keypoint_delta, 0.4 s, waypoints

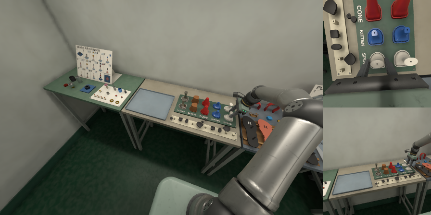R 491 644 514, -26 96 9, 34 0 94, 43. Base. Camera 706, 0 75 66, 100 0 0

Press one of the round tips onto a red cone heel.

R500488500498500494502500506 B500500500
